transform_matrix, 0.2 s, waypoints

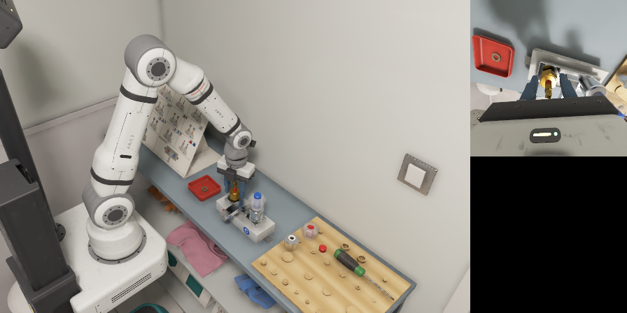R 445 -84 942, -1 0 -100, 33 -94 0, 43. Base. Camera -249 -807 1873, 54 57 -62, 74 -68 2
matrix: 0.943 0.332 -0.007 0.445 0.332 -0.943 0.000 -0.084 -0.007 -0.002 -1.000 0.942; gripper: 0.043
base: 0.000 0.000 0.000

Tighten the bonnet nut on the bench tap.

matrix: 0.636 0.772 -0.006 0.444 0.772 -0.636 -0.004 -0.084 -0.007 -0.002 -1.000 0.942
